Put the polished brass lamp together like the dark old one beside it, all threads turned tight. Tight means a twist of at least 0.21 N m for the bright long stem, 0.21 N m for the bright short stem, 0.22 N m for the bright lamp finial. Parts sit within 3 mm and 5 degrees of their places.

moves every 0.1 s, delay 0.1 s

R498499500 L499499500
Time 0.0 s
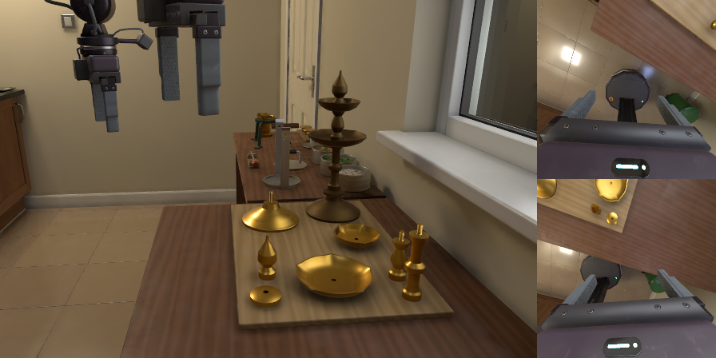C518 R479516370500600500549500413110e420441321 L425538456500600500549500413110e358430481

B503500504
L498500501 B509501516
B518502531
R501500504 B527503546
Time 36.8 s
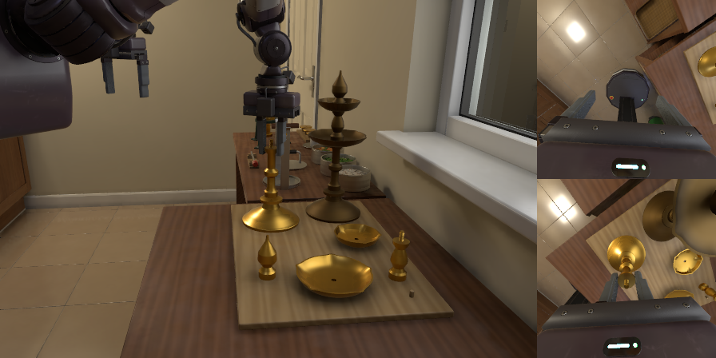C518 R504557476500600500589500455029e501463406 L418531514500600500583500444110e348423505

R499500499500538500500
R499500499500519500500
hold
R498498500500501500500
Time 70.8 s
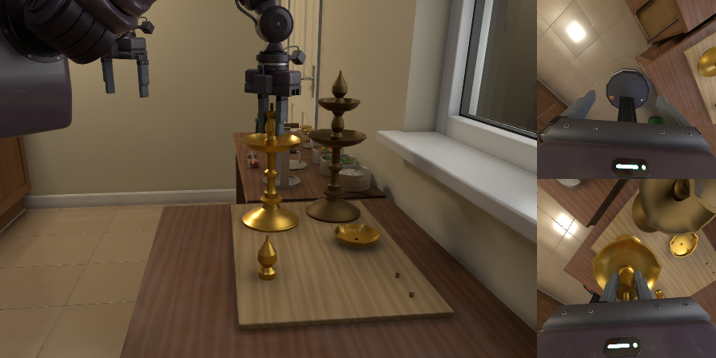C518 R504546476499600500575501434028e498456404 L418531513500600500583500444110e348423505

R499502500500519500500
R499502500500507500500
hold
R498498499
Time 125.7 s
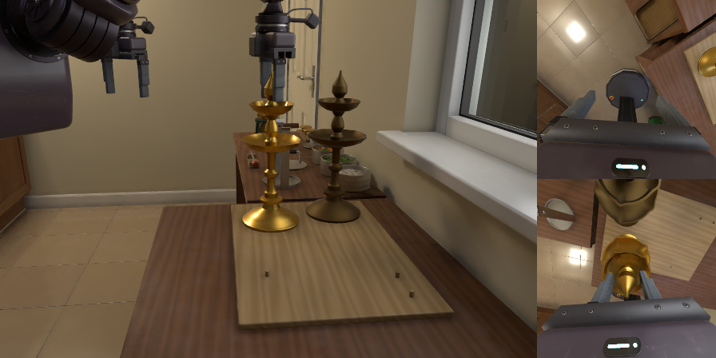C518 R504528476500600500545500411046e490445403 L418531513500600500583500444110e348422505

R498499500500449500500
R499499500500449500500
R499499500500448500500
R499499499500448500500
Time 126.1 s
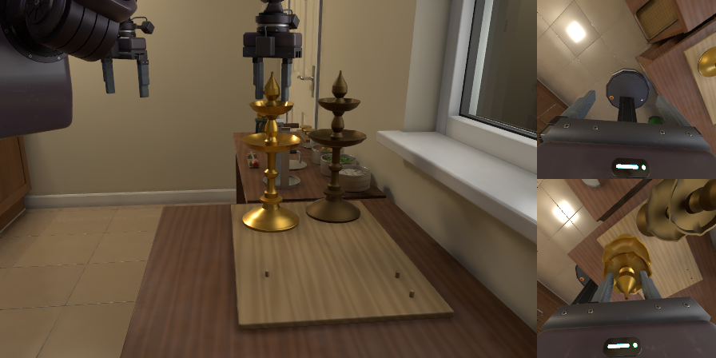C518 R505528476500600500595500468046e487441403 L418531513500600500583500444110e348422505

R498499499500449500500e499498502
R498499500501449499500
R499499500500448500500e501501502
R499499499500448500500
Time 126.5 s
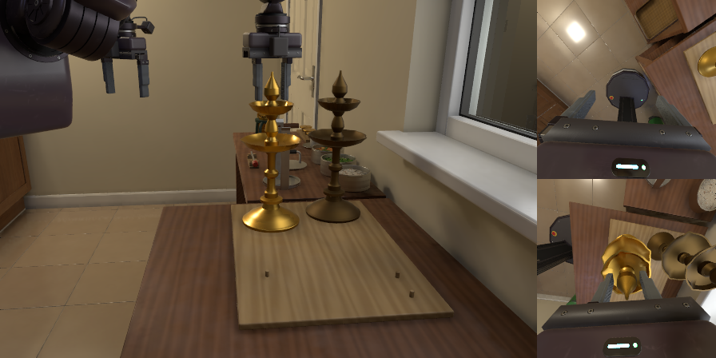C518 R504528476500600500585500553046e486440404 L418531513500600500583500444110e348422505

R498499500500449500500e502501502
R498498500500448499500e502501502
R499499499500448499500
R499499499500451500460e501501502
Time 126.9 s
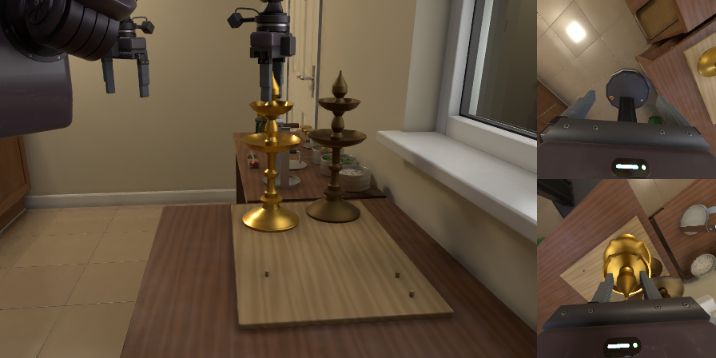C518 R504528476500600500532500595046e486440404 L418531514500600500583500445110e348422505

R498499500500467500460
R499500500500483500460
hold
hold
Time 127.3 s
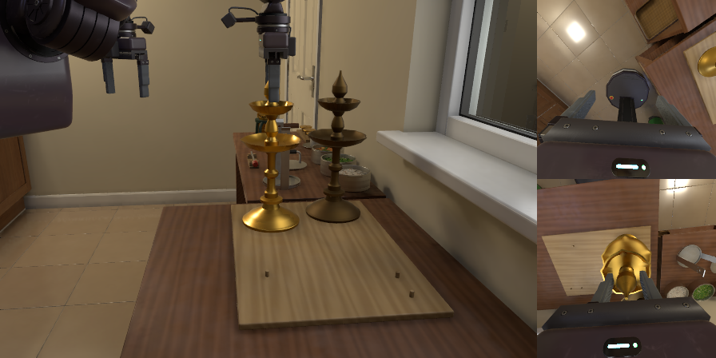C518 R505528476500600500489500599035e486440404 L418531513500600500583500444110e348422505

R498499499500500500465
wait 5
R497499499
hold
hold
R497499499500521500500
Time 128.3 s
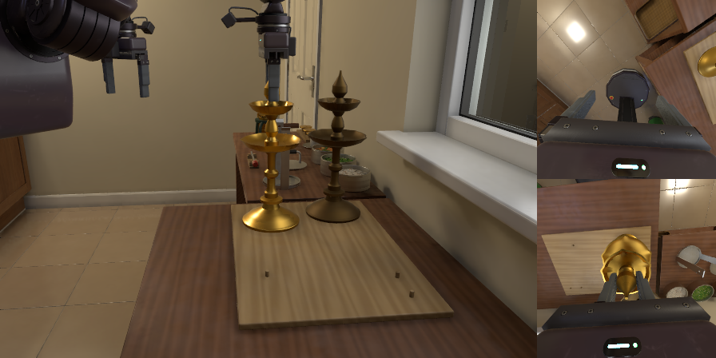C518 R505528476500600500489500599032e486440404 L419531514500600500583500444110e348422505

R497499499500543500500
R497500499500551500500
R497500499500552500500
R497500499500552500500
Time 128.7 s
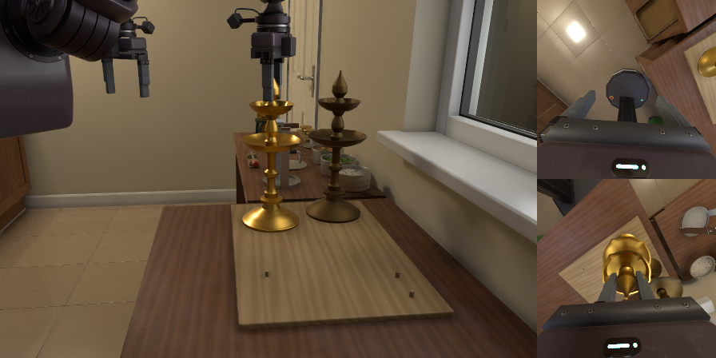C518 R505528476500600500547500588032e488442403 L419531513500600500583500444110e348422505

R497500499500551500500e502502502
R498501499500551500500
R498501499500552500500e501500502
R498501499500552500500e500499502
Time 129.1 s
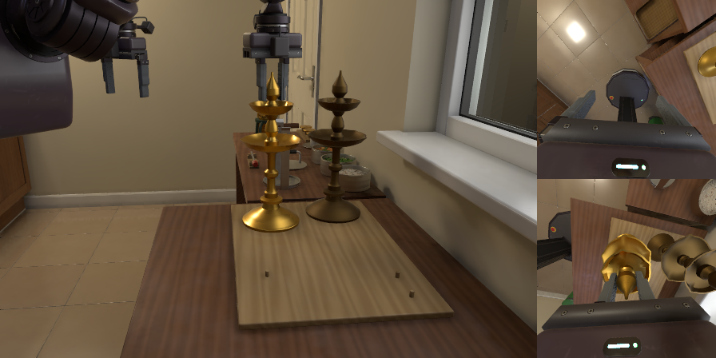C518 R504528475500600500598500521032e489444403 L418531513500600500583500444110e348422505

R498501499500552500500
R498502499500552500500e501501502
R498502499500549500500
R498502499500535500500e500500503
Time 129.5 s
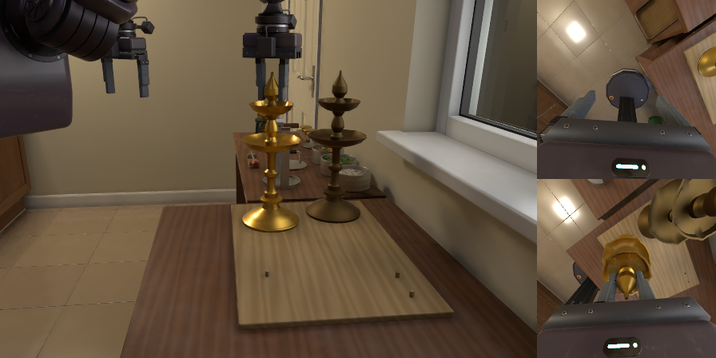C518 R504528475500600500590500456033e489444403 L418531513500600500583500445110e348422505

R498502499500519500500
R498502499500509500500
hold
hold
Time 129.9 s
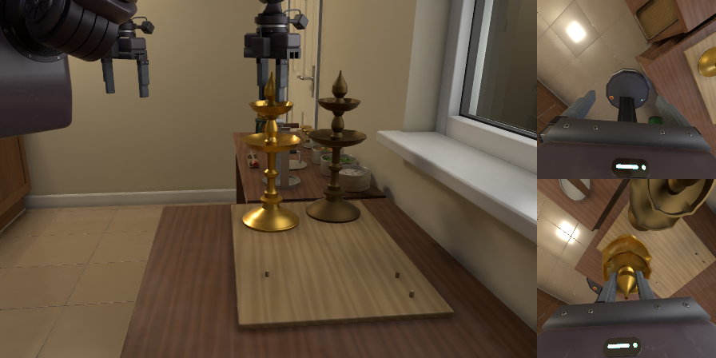C518 R504528475500600501577500436032e489444403 L418531513500600500583500444110e348422505

R499501500499502500514
hold
R499501499500502500500
hold
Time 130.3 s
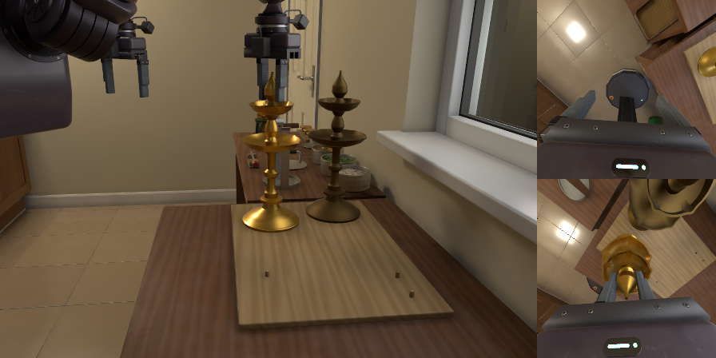C518 R504528475500600500576500435038e489443403 L418531513500600500583500444110e348422505

R498500500
hold
R498499499
hold
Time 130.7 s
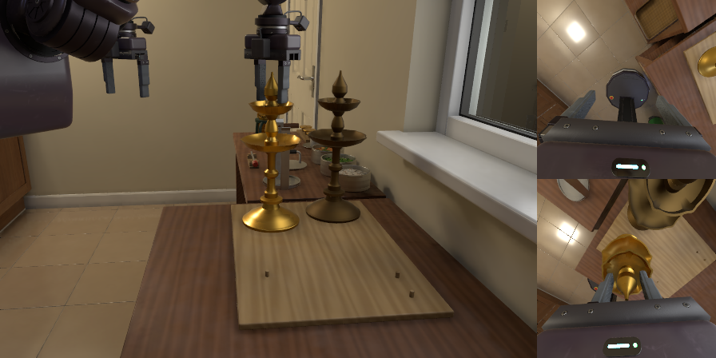C518 R504529475500600500576500435046e489444403 L418531513500600500583500444110e348422505

hold
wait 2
R498485500
R498470500
R498462500e482480503
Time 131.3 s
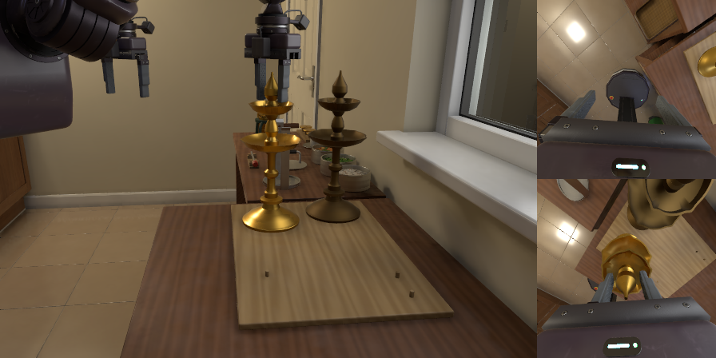C518 R504527475500600500576500434046e489443403 L419531514500600500583500445110e348422505

R497463499e479478504
R490467496500496500500
R482474493500491500500
R473484490500486500500
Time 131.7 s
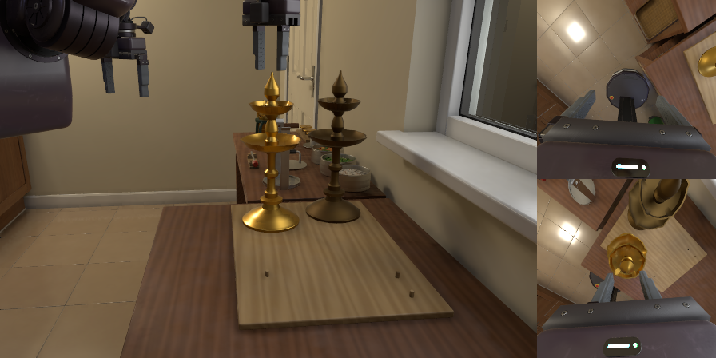C518 R503511475500600500577500436046e481435402 L418531514500600500583500445110e348422505

R467492488500483500500
R464495487499482500500e486493485
R465496487499482500500e483491486
R470497490500485500500
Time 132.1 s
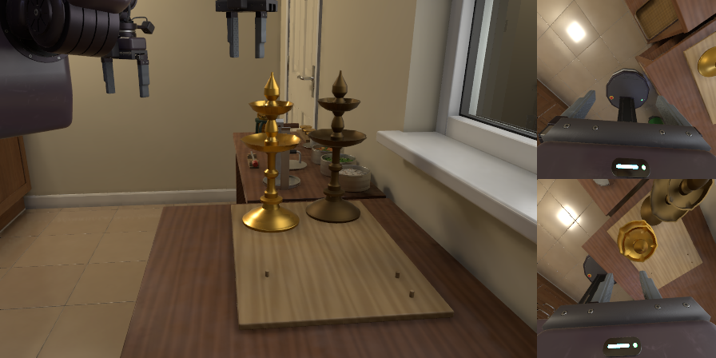C518 R488506469500600500591500460046e474432393 L419531513500600500583500444110e348422505

R478498493500489500500
R489499496
hold
hold
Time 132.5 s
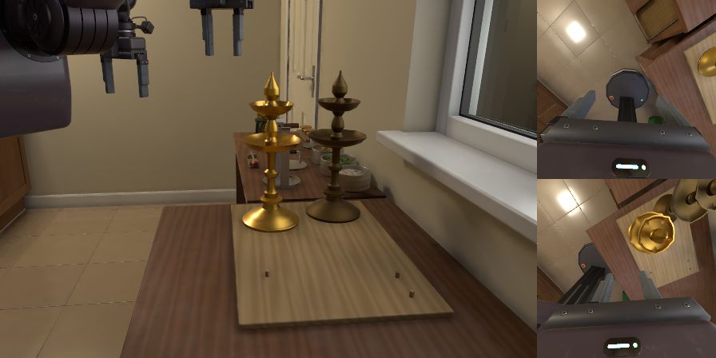C518 R481506467501600500596499472046e472432390 L418531513500600500583500445110e348422505

R498499500500500500500
hold
R498499499
hold
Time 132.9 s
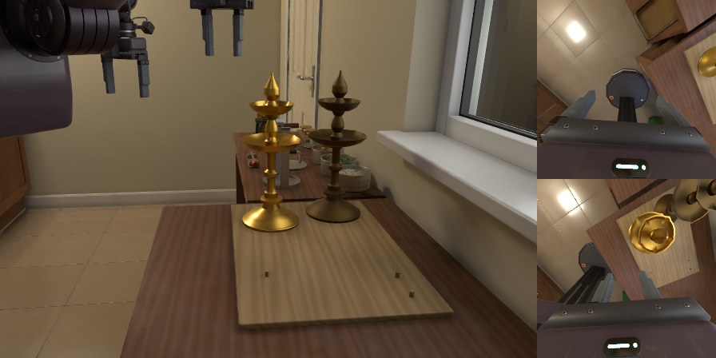C518 R481506467500600500596500472046e473432390 L418531513500600500583500444110e348422505

hold
hold
hold
hold
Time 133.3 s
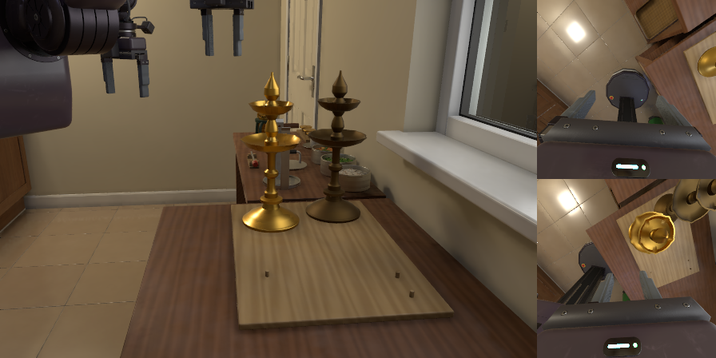C518 R481506467500600500596500472046e473432390 L418531513500600500583500444110e348422505

hold
hold
hold
hold
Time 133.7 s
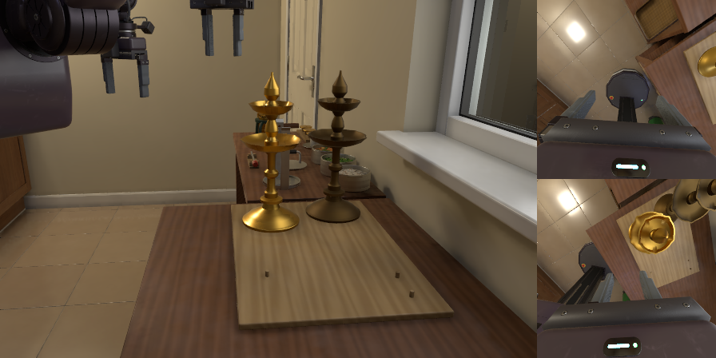C518 R481506467500600500596500472046e473432390 L418531513500600500583500444110e348422505

done
